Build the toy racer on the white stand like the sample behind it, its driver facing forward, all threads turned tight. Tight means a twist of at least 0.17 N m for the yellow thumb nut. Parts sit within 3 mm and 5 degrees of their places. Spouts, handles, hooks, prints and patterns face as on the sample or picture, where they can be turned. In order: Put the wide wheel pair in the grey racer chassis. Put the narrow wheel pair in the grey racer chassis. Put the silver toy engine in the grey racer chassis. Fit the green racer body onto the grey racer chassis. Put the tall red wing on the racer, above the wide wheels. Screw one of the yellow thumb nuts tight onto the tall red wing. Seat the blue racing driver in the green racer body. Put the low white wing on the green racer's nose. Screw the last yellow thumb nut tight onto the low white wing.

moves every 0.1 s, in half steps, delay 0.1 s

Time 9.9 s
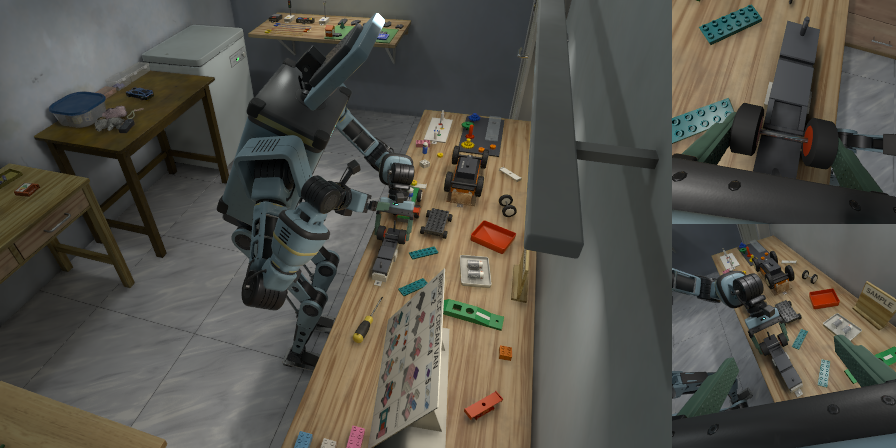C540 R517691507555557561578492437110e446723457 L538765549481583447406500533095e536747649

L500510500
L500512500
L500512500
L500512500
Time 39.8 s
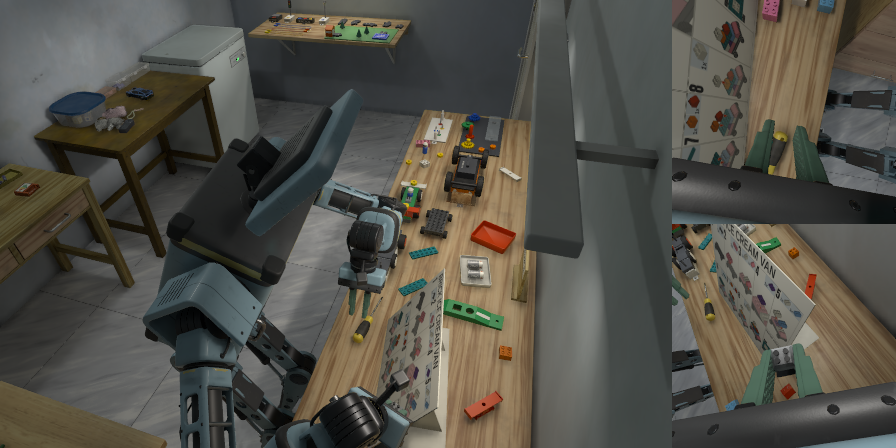C540 R520708365540577550579500438021e439713324 L505737446487593465406500534023e533722530

hold
hold
B500501500
B500503500
B500504500
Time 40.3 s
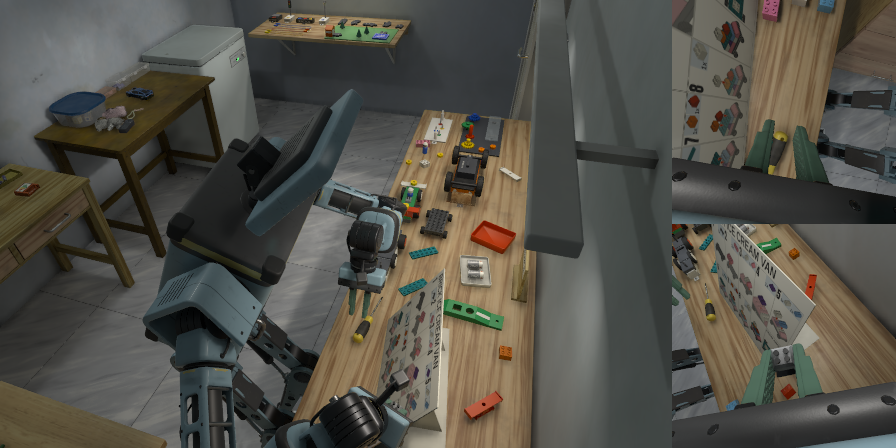C540 R521708365540577551579500438021e440714324 L505737446487593465406500534023e533722530

B500506500
B500508500
B500509500
B500511500
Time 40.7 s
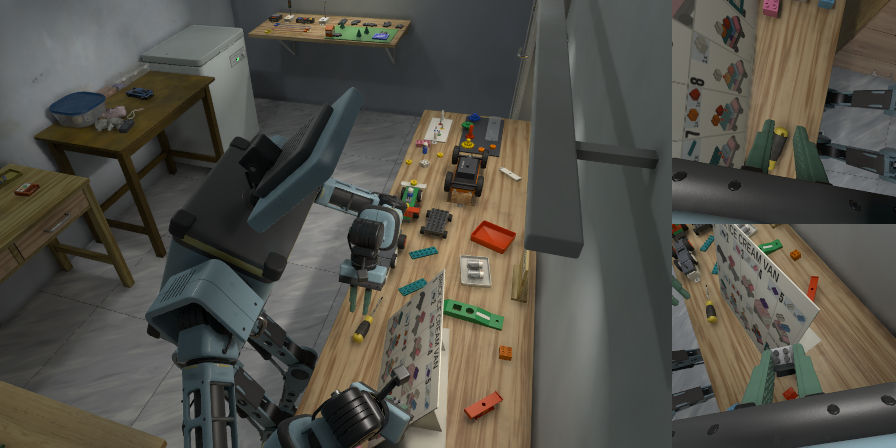C540 R521708368540577551579500438021e440714327 L506737449487593465406500534023e533722533

B500512500
B500514500
B500516500
B500517500
